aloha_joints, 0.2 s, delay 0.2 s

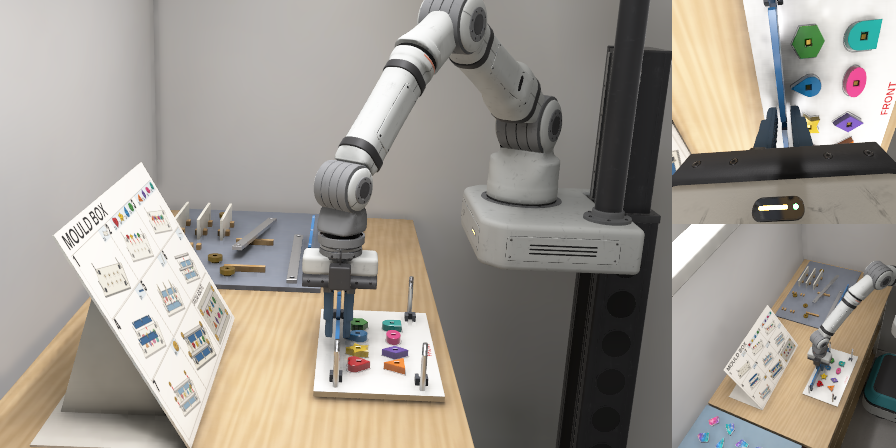R joints -54 55 80 0 46 -36, 432 520 41, 0 0 -100, -100 0 0, 16. Torso joints 586. Base. Camera 431 1720 537, 1 -96 -27, -100 -2 4
[-0.950, 0.956, 1.388, 0.000, 0.799, -0.622, 0.14, 0.586, 0.000, 0.000, 0.000]

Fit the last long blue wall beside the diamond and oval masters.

[-0.950, 0.942, 1.392, -0.002, 0.807, -0.621, 0.13, 0.586, 0.000, 0.000, 0.000]
